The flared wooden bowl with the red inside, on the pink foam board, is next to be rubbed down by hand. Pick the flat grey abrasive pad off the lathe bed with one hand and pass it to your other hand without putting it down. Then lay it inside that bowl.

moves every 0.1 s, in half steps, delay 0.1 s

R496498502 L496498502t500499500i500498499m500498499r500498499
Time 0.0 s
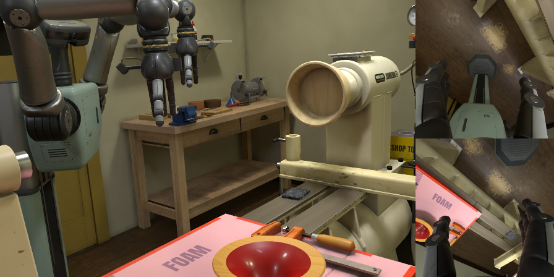C512 R469532490500600500496500600126t500425645i523574647m500574647r477574647e393465491 L481520596500600500504500400126t500575645i523425646m500425646r477425646e410460638

Lt500502498i500495498m500495498r500495498
Lt500489504
Lt500472508
Lt500472508
L498500503t500471506
Lt500471503
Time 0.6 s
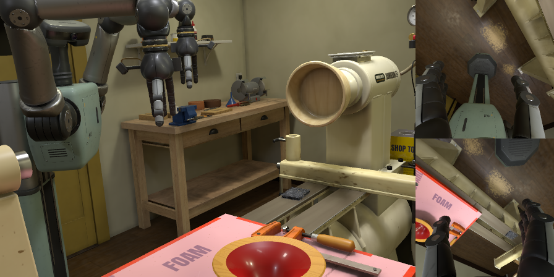C512 R469532490500600500496500600126t500425645i523574647m500574647r477574647e393465491 L481520596500600501504501400114t500553652i523421645m500421645r477421645e410460638

R499498502 Lt500477501
hold
Lt500491499
Lt500494499
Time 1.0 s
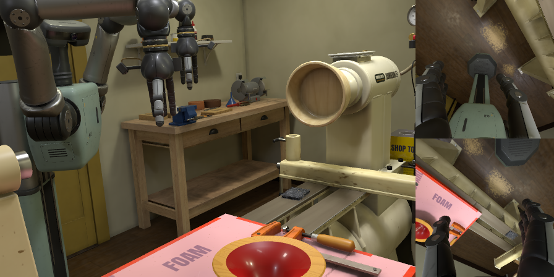C512 R469532490500600500496500600126t500425645i523574647m500574647r477574647e393465491 L481520596500600501504501400090t500529654i523421645m500421645r477421645e410460638

Lt500494499
Lt500495498
Lt500495498
Lt500495498
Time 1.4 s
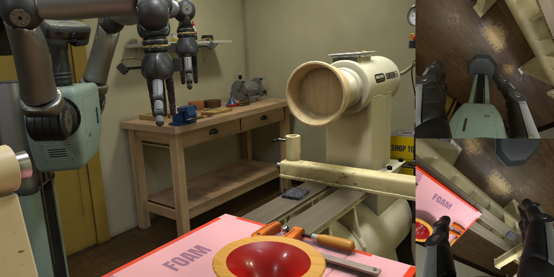C512 R469532490500600500496500600126t500425645i523574647m500574647r477574647e393465491 L481520596500600501504501400083t500522652i523421645m500421645r477421645e410460638

L496498502t500495498
L495498504t500495498
Lt500495497
L495498504t500495497
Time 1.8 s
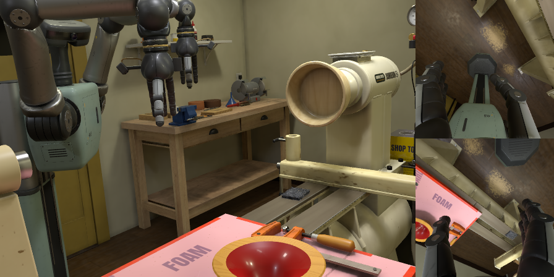C512 R469532490500600500496500600126t500425645i523574647m500574647r477574647e393465491 L481520596500600501504501400078t500517650i523421645m500421645r477421645e410460638

Lt500495497
Lt500495497
L500500500498498499500t500495497
L510510495495496497500t500496497
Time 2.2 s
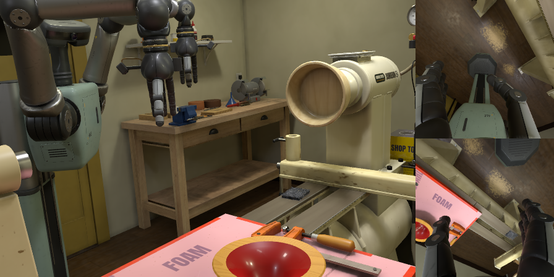C512 R469532490500600500496500600126t500425645i523574647m500574647r477574647e393465491 L481520596500600500504500400072t500511646i523421645m500421645r477421645e410460639

L523526486487490494500
L545550474478482491500
L563566464469476485500t500499499
L571574455464472482500
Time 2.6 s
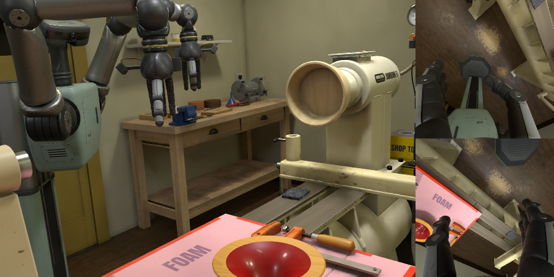C512 R469532490500600500496500600126t500425645i523574647m500574647r477574647e393465491 L489527591506599489514488402069t500508644i523421645m500421645r477421645e424467652

L573576451462468481500
L572578449462468481500
L571578448462470481500t500501500
L572580446461470480500
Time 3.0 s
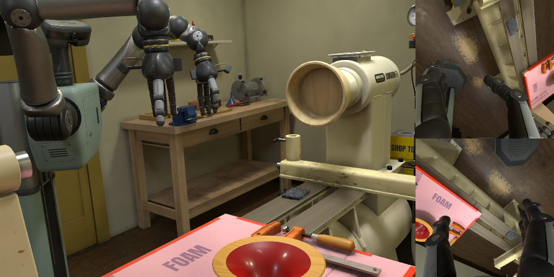C512 R469532490500600500496500600126t500425645i523574647m500574647r477574647e393465491 L505544580524591466531460414068t500507643i523421645m500421645r477421645e441482665

L574582447461468480500
L575582448462470481500
L574580447464472482500
L573582444466474483500
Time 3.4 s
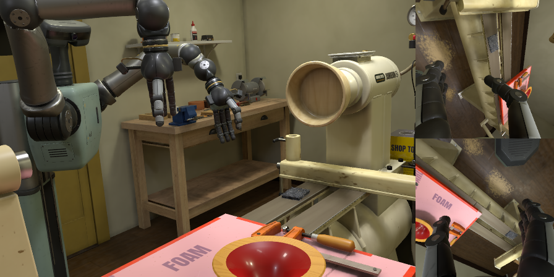C512 R469532490500600500496500600126t500425645i523574647m500574647r477574647e393465491 L523561568544575451541434437069t500508644i523421645m500421645r477421645e452500667

R496498502 L572578441472476485500
L572572441477482488500e533580440
L568566441485488490500
L559554447490492494500
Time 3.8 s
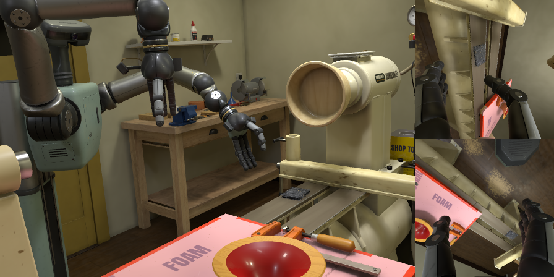C512 R469532490500600500496500600126t500425645i523574647m500574647r477574647e393465491 L539577555558561445543420458069t500508644i523421645m500421645r477421645e460517656

L544542457
L530526471
L515512484499500497500
L506504494
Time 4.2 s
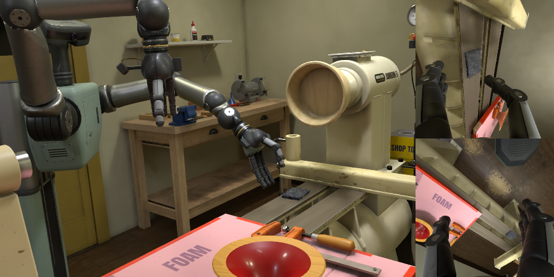C512 R469532490500600500496500600126t500425645i523574647m500574647r477574647e393465491 L549585546560558445543418462069t500508644i523421645m500421645r477421645e461525646

hold
hold
hold
hold
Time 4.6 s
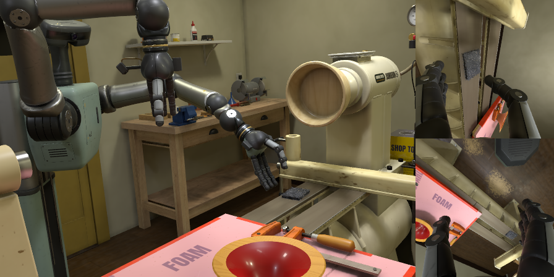C512 R469532490500600500496500600126t500425645i523574647m500574647r477574647e393465491 L549586546561557445543418462069t500508644i523421645m500421645r477421645e461526645

hold
hold
hold
L506510494
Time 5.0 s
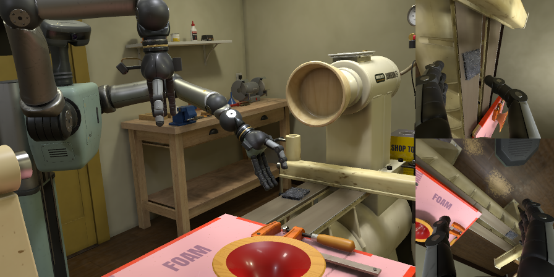C512 R469532490500600500496500600126t500425645i523574647m500574647r477574647e393465491 L549586546561557445543418462069t500508644i523421645m500421645r477421645e461526645

L517524487
L526544481500502500500
L530556479
L522560483
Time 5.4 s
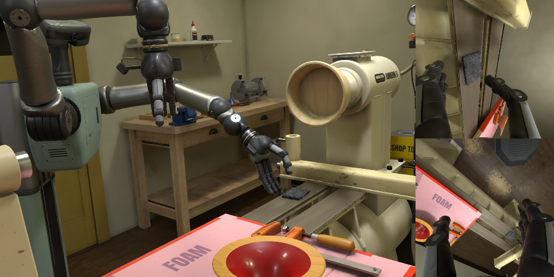C512 R469532490500600500496500600126t500425645i523574647m500574647r477574647e393465491 L554593542560558444542418461069t500508644i523421645m500421645r477421645e460534635

L513552491
L503538499
L496522502
L490510508
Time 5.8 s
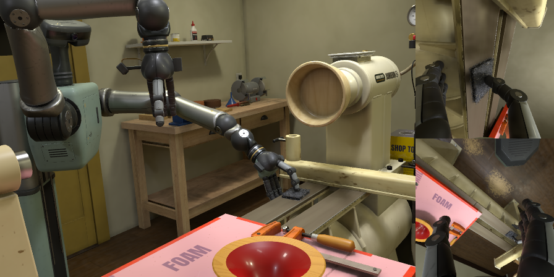C512 R469532490500600500496500600126t500425645i523574647m500574647r477574647e393465491 L557603540560557444542418461070t500508644i523421645m500421645r477421645e458542630

L485504512t500499500
L478500519
L474500526
L471498527
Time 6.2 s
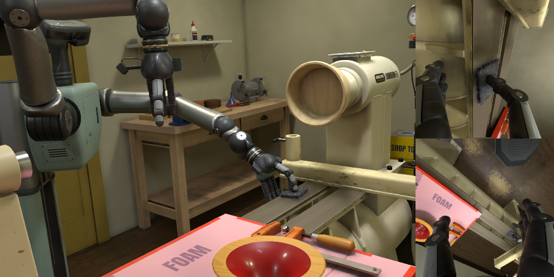C512 R469532490500600500496500600126t500425645i523574647m500574647r477574647e393465491 L554604542560557444542418461072t500511645i523421645m500421645r477421645e460539638

L472498525
L478500519
L487500513
hold
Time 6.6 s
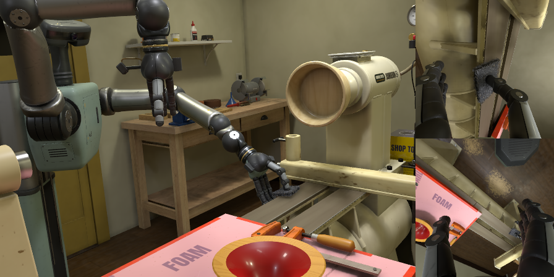C512 R469532490500600500496500600126t500425645i523574647m500574647r477574647e393465491 L550604547560557444542418461072t500511645i523421645m500421645r477421645e462537644

hold
L496498502
hold
hold
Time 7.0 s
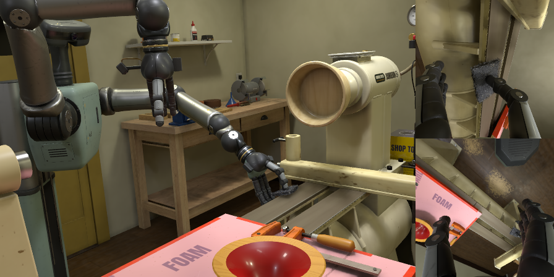C512 R469532490500600500496500600126t500425645i523574647m500574647r477574647e393465491 L549604547560557444542418461071t500510645i523421645m500421645r477421645e462537645

hold
Lm500506502
hold
Lm500518506
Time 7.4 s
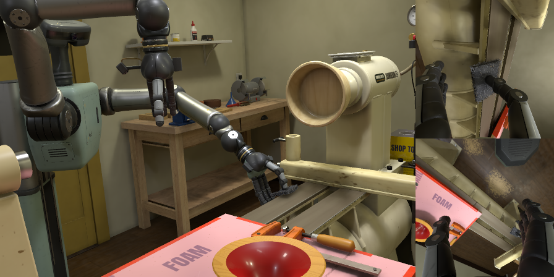C512 R469532490500600500496500600126t500425645i523574647m500574647r477574647e393465491 L549604547560557444542418461068t500510644i523421645m500424646r477421645e462537645

Lm500518505
Lm500518505
Lm500519503
Lm500519502
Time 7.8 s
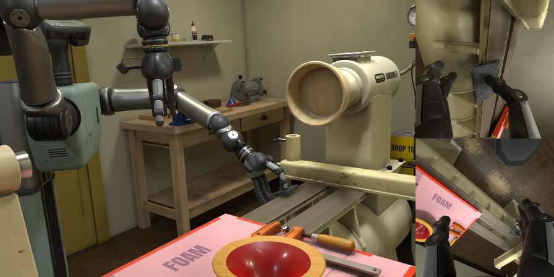C512 R469532490500600500496500600126t500425645i523574647m500574647r477574647e393465491 L549604547560557444542418461048t500510645i523421645m500444651r477421645e462537645

Lt500499500m500519501
Lt500500501m500519500
Lt500500501m500518499
Lt500499500m500518498
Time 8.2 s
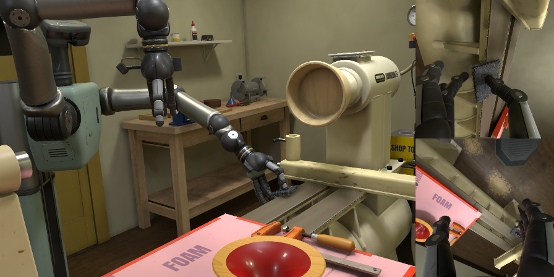C512 R469532490500600500496500600126t500425645i523574647m500574647r477574647e393465491 L549604547560557444542418461025t500510645i523421645m500467653r477421645e462537645

Lt500499500m500518497
Lm500516496
Lm500512496
Lm500508496
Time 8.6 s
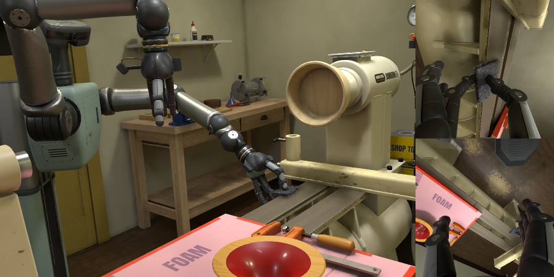C512 R469532490500600500496500600126t500425645i523574647m500574647r477574647e393465491 L549604547560557444542418461006t500511646i523421645m500487650r477421645e462537645

Lt500499499m500507496
Lm500507496
hold
hold
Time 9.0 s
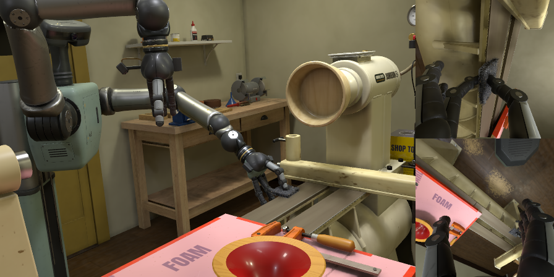C512 R469532490500600500496500600126t500425645i523574647m500574647r477574647e393465491 L549604547560557444542418461003t500512646i523421645m500491647r477421645e462537645

R504498498506504499500t500501500i500499500m500499500r500499500 L500484500m500504498
R512500489512508496500t500505500i500495500m500495500r500495500e507506493 L500464496
R526502478521514492500t500508500i500492500m500492500r500492500e509510486 L499432483493500500500
R534502472531520489500t500510500i500490500m500490500r500490500e510518476 L493410470486498500500
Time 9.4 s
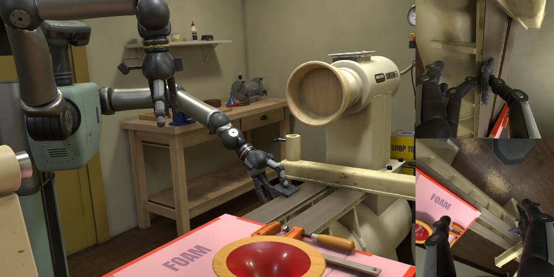C512 R471532488502600506500494600124t500428645i523570647m500570647r477570647e394467490 L550599546560557444542418462003t500512646i523421645m500492646r477421645e461533645

R540502466538524488500t500510500i500490500m500490500r500490500e516534460 L486404455477494500500
R544504464539526487500t500508499i500490499m500490499r500490499 L473410441469494500500
R544506464539526487500t500507499i500490499m500490499r500490499 L469416433464492501500
R543504466539526487500t500506500i500490500m500490500r500490500 L464420430462492500500e498500485
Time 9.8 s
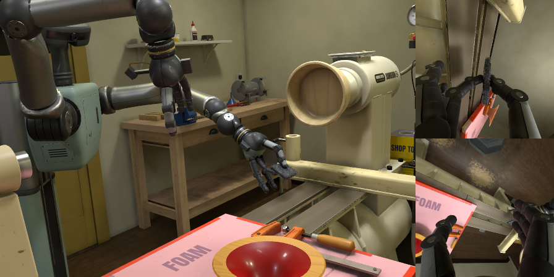C512 R481533481514594532516466593100t500439645i523557647m500557647r477557647e396476479 L546580535562546437544412479003t500512646i523421645m500492646r477421645e461530644

R542504467538526488500t500506500i500489500m500489500r500489500e509556449 L454430426462492500500
R544504468536526487500t500508500i500494500m500494500r500494500 L445440423464492501500
R544504471537526486500t500509500i500495500m500495500r500495500 L436456422467492500500
R546508472539526487500t500509500i500496500m500496500r500496500 L431464421468494499500
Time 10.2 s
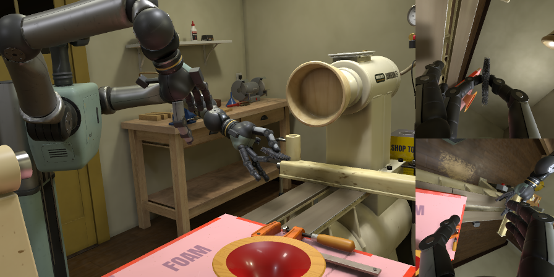C512 R492534474529580553529440575083t500446645i523546646m500546646r477546646e397489468 L536565518566529431545411506003t500512646i523421645m500492646r477421645e460532639

R552518481537524486500t500503500i500499500m500499500r500499500 L428470419468494499500
R557526496534522488500t500506500i500495500m500495500r500495500 L430472423469494500500
R551532516524518492500t500499499i500498500m500498500r500498500 L440476434474494500500
R539532532513510494500t500502499 L454480450479496499500
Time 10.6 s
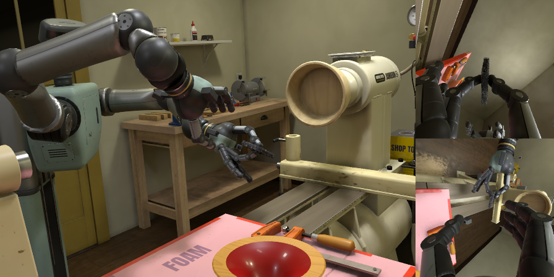C512 R504539471545561565534420550073t500452645i523543646m500543646r477543646e399507458 L521559500569513429545415528003t500512646i523421645m500492646r477421645e458538628

R524522534t500501500i500499500m500499500r500499500 L465484469487496499500
R512514526t500513500i500493500m500493500r500493500 L477490483491498499500
R505504515t500501500i500501500m500501500r500501500 L490494494
Rt500502500i500501500m500501500r500501500
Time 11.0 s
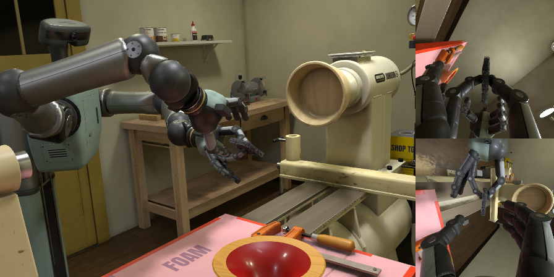C512 R509544476548558566534418547064t500457645i523539647m500539647r477539647e399512457 L515556494571506430544418537003t500512646i523421645m500492646r477421645e456540623

Rt500498500i500503500m500503500r500503500
hold
R495498504i500501500m500501500r500501500
hold
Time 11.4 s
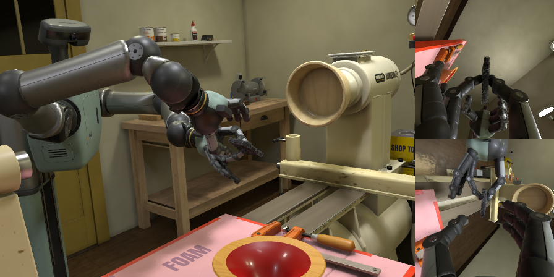C512 R510544476548557566534418547067t500457645i523541647m500541647r477541647e399512457 L515557493571506430544418537003t500512646i523421645m500492646r477421645e456540623

hold
hold
hold
R502502508
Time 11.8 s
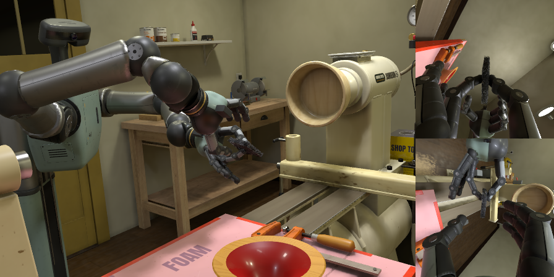C512 R509544476548557566534418547068t500456645i523542647m500542647r477542647e399512457 L515557493571506430544418537003t500512646i523421645m500492646r477421645e456540623

R507508516
R513516525
R514522530
R514520530
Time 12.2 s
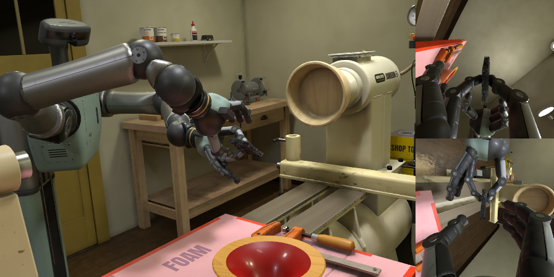C512 R512547480548558566534418547068t500456645i523542647m500542647r477542647e400514456 L515556494571506430544418537003t500512646i523421645m500492646r477421645e456540623

R512516526
R509510520 L495496504
R504506512501502498500
hold
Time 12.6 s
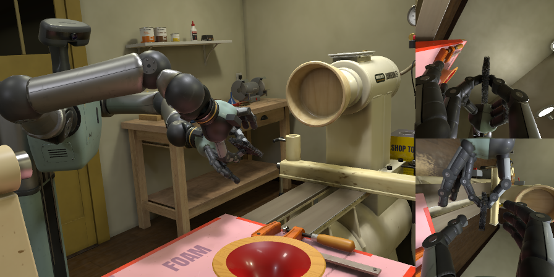C512 R515551484548558566534418547068t500456645i523542647m500542647r477542647e401515456 L515556494571506429544418537003t500512646i523421645m500492646r477421645e456540624

R496498502
hold
hold
R498498503
